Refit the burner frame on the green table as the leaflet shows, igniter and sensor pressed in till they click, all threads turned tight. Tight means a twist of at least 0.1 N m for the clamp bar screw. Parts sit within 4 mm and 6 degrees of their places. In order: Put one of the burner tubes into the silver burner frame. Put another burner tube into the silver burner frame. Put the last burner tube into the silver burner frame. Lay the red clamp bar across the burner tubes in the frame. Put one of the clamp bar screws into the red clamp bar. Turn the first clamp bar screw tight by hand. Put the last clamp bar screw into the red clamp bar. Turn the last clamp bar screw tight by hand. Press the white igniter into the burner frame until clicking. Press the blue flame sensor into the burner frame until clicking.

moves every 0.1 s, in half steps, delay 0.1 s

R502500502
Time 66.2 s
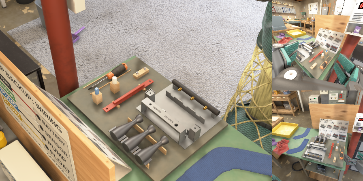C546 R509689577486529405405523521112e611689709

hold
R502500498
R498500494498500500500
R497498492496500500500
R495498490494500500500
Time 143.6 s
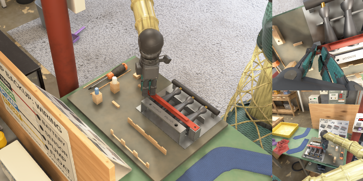C546 R516752491500600499525499403011e507668610

hold
R500502500
R500502502500528502500
R500502506500568502500
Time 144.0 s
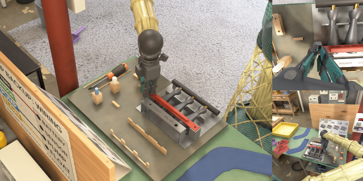C546 R516752490500600500539500408009e506668609

R499502508498592502500e498502496
R501502510498600502500e498506496
R503502508500602500500
R505502508500602500500
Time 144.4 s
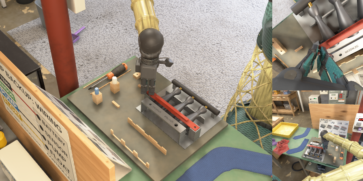C546 R516752492499600499478499402009e507669611

R506502506500600500500
R508502507500600500500
R510502505500602500500
R510502505500600500500e497500486
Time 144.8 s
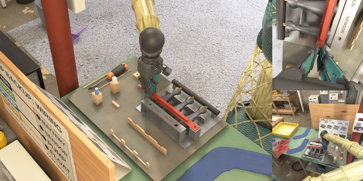C546 R517752493499600500417499444009e507668612

R510502503500600500500e497498484
R510502501500600500500e496498480
R510502499500600500500
R510502497500600500500
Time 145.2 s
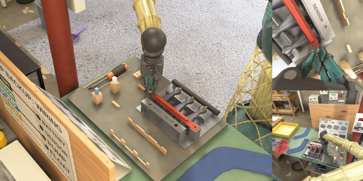C546 R518752494500600501401499517009e507669612

R508502497500600500500
R508502495500598500500
R506502494500598500500
R505502492500600500500
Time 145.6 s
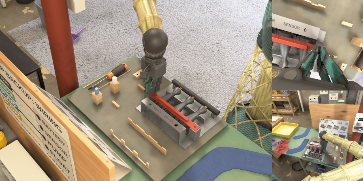C546 R520752493500600501440499580009e507667610

R504502494500586500500
R502502496500548500500e498498480
hold
R502502500500502500500
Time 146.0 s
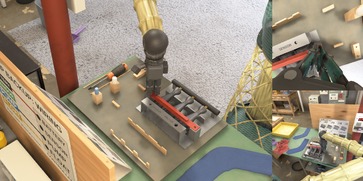C546 R520752491501600501495499600009e507666609

hold
hold
R502502502500496500510
R502502502500486500508
R502502504500452500500
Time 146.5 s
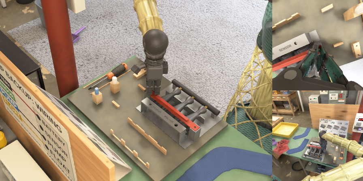C546 R520752491501600501496499600009e507666609

R499502508500418500500
R499502510500404500500
R499504510500402500500
R497502508500402500500e497508492
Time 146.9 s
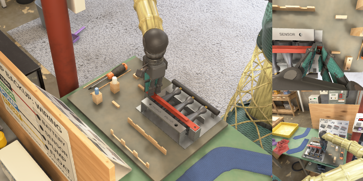C546 R520752492500600501446499584017e507667610

R496502506502402500500
R494502506502402500500
R494504504500402498500
R494504502500402498500
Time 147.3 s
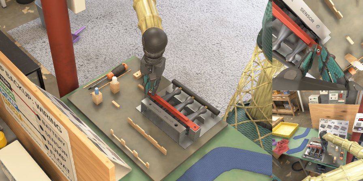C546 R519752493499600501403499525017e507668611

R494504502500402500500
R494502500502402500500
R494502500502402500500e495502482
R494502496500402502500
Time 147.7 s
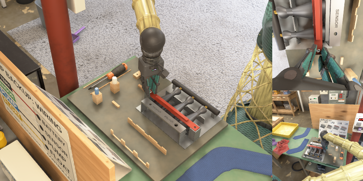C546 R517752493500600500413500451017e507668612

R496502496500402500500
R498502494500402500500
R501502492500404500500
R503502492500402500500
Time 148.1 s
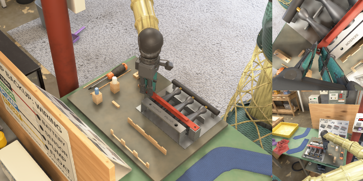C546 R515752492500600500469499405017e507669611

R501502492500402500483
R500502494500428502500
R502502498498468502500
hold
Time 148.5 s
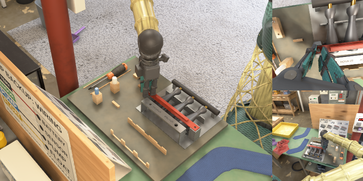C546 R516752490500600500535500406017e506667609

R502504502500500500500
R502502500
R502502500500502500500
R502502502500528500500e497502490
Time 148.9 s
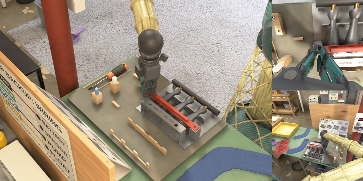C546 R516752490500600499539499408009e506668609

R502502506500568500500
R501502508500594500500
R503502510500600500500
R505502508500600502500
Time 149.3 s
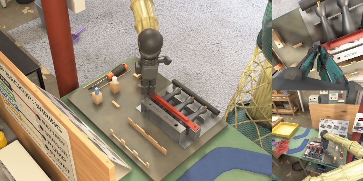C546 R515752491500600499497499400009e507668610

R505502508500600502500e497504488
R508502507500600500500
R508502507500600500500
R510502505500600500500
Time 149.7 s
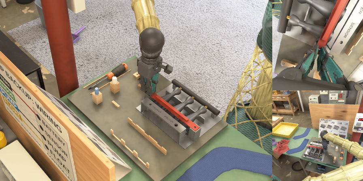C546 R516752493499600500429499430009e507669612

R510502503500600500500
R510502501500600500500
R510502499500600500500
R510502499500598502500
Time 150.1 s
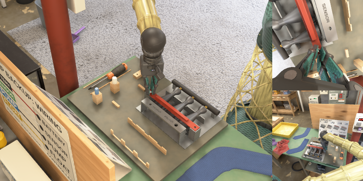C546 R518752494499600501400500499009e507668612

R510502497500600502500e496498480
R508502495500600500500
R506502494500598500500
R507502492500598500500
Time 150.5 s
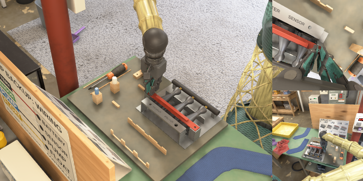C546 R520752493500600501427499568009e507668611

R505502492500598502500
R503502492500586502500
R502502496500548500500
R500502500498514500500
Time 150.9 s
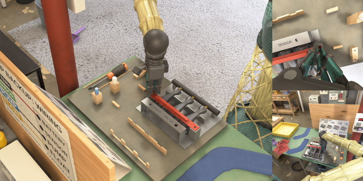C546 R521752491500600501490499599009e507666608

hold
R500502500500500500500
hold
R502502500500498500510
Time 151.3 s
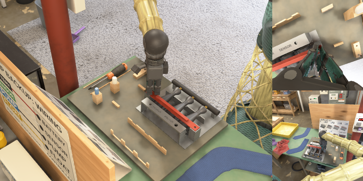C546 R521752491501600501496499600009e507666608

R502502502500496500508
R500502502500482500500
R500502504500444500500e497506490
R499502508500414500500
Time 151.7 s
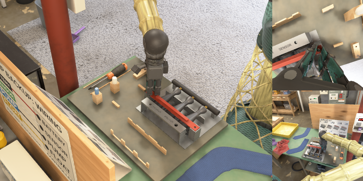C546 R520752491501600501491499600017e507666609

R499504510500404500500
R497504510500400500500
R497502508500400500500
R496502506502402498500
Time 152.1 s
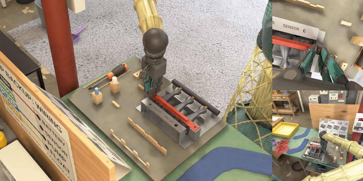C546 R520752493499600501429499570017e507667611

R494502506502402500500e497504488
R494504504500402500500
R494504504500402500500
R494502502502402500500
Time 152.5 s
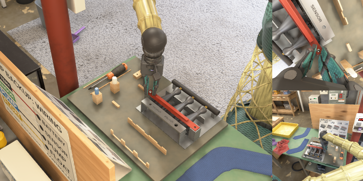C546 R518752493499600500400499502017e507669612

R494502498502404500500
R494504496500404500500
R494502496500402500500
R496502496500402500500e496500480
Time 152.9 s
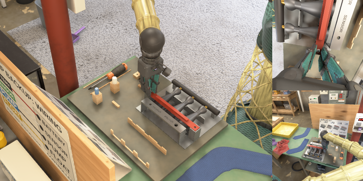C546 R516752493499600500425499434017e507668612

R498502494500402500500
R500502494500402502500
R500502494500402502500
R501502492500404500483
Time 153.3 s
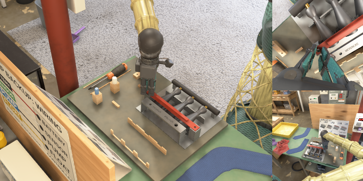C546 R516752491499600499491499400018e507668611

R500502494500436500500
R502502498500476500500
hold
R502502502500504500500
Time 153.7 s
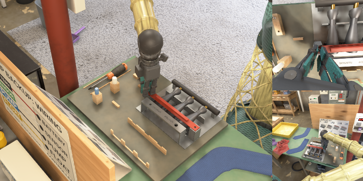C546 R516752490500600499538499408009e506668609

R502502504500534502500e497504490
R501502508500574502500
R501502510500594500500
R503502510500600500500
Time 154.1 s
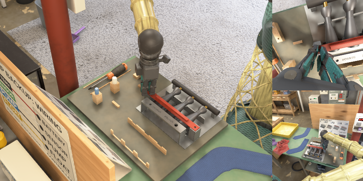C546 R515752491499600499512499401009e507669610

R505502508500600500500
R507502509500600500500
R508502507500600500500e497502486
R510502507500600500500
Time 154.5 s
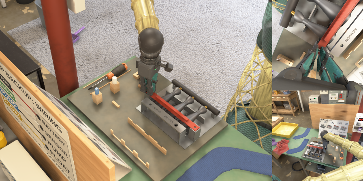C546 R516752493499600500440499420009e507668612

R510502505500600502500
R510502503500600500500
R510502501500600500500
R510502501500598500500
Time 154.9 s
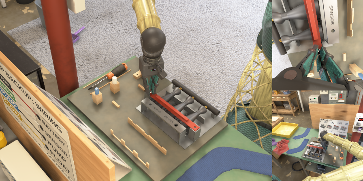C546 R518752494499600500401499484009e507668612

R510502501500600500500
R510502499500600500500e496498480
R508502497500598500500e496498478
R506502494500598500500e496494476
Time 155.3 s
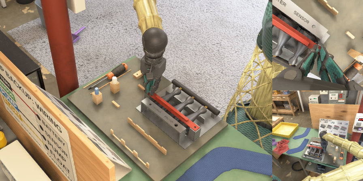C546 R519752493500600501417499556010e507668611

R505502492500600500500
R505502492500600500500
R504502494500580500500
R504502498500540500500
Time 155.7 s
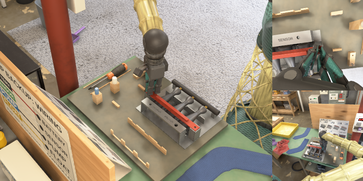C546 R520752492500600501478499598009e507667609

R502502500
hold
hold
R502502502500500500511
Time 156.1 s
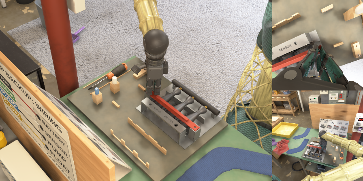C546 R520752491500600501496499600009e507666609

hold
R502502500
hold
R502492502500498500500
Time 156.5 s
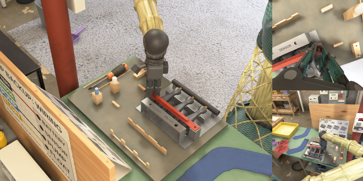C546 R521752491500600501496499600020e507666609

R500470506500494500500
R499458520500482500504
R497470540500462500500
R492488560500444500500
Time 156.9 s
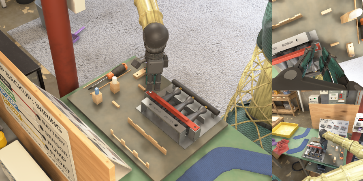C546 R520745494500600501486499599024e507666612

R488500577500430500500
R488504585500422500500
R489504587500420500500
R488502585500420500500
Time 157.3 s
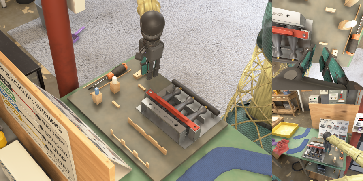C546 R517745511500600500436500577024e512676630

R486504585502420500500
R488510579502424500500
R491518568502436500500
R494530548502456500500
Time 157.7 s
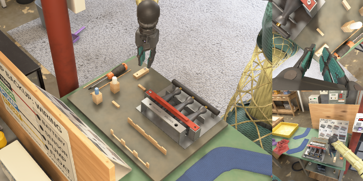C546 R514747529500600499404500529024e521693649

R498548524500478500500
R501548510500492500500
R502530504e491480489
R502510502
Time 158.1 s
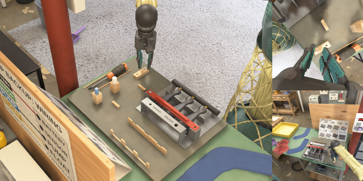C546 R513756534500600500401500513024e526699655

hold
hold
R502500502500498500500
R502502502
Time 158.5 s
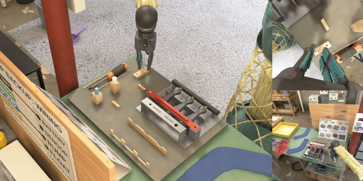C546 R513756534500600500401500513024e526698656

R504514500
R504528500500502502500
R502530502
R502522502
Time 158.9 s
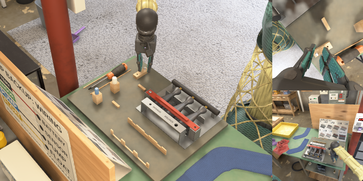C546 R513760534499600500401500513024e526698655

R502510502
hold
hold
R502500500500500500476
hold
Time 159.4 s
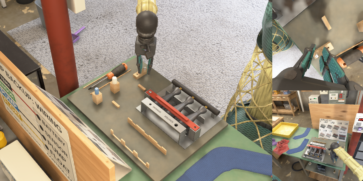C546 R513762534499600500401499513024e526698655

hold
R504500502
hold
hold
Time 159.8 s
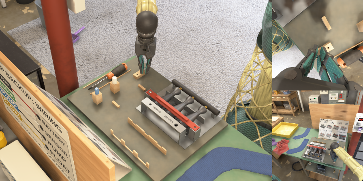C546 R513762534500600500401500513010e526698655

hold
hold
R502458500
R502420498500498500500
R509420493500490500500
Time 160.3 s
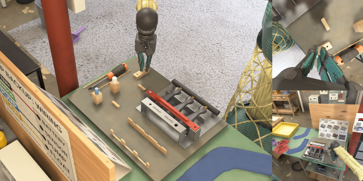C546 R513756534499600499401499513010e526698656

R513442483502480500500
R516462467502466500500
R526478454500450498500
R534490442500436498500
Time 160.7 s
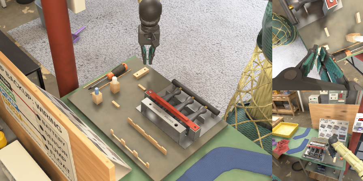C546 R516745528499600500400499492010e523694651

R539496433500424500500
R542500427500420500500
R544502425498420500500
R542500427498418500500
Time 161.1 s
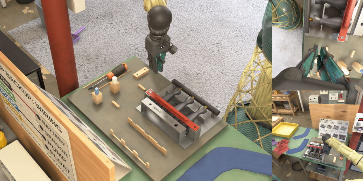C546 R525744513499600501421500439009e514680636

R542500427498418498500
R542500425498418498500
R542500425498418500500e480450394
R544500427498420500500e484458393
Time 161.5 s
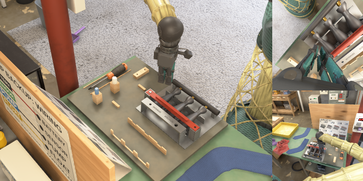C546 R533744496500600500472500404009e508667616

R544500427498420500500e488462393
R542502425498418500500e492466391
R542502425500418500500e494476393
R542500425500418500500
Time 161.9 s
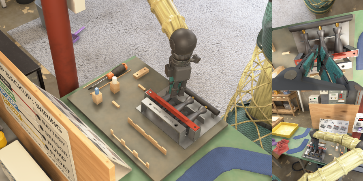C546 R543744479499600500534500406009e506658594

R542500427498418500500
R542502427498420500500
R544500427498420498500
R539502429500424500500
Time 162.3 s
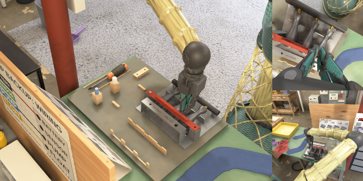C546 R552744463500600500583500444009e506654573

R535506438498432500500
R525514462498456500500
R511520485498480500500
R502514498
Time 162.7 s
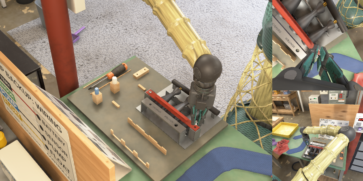C546 R558746451499600500599500483009e509652557

R500508502
R502504502500500500500
hold
hold
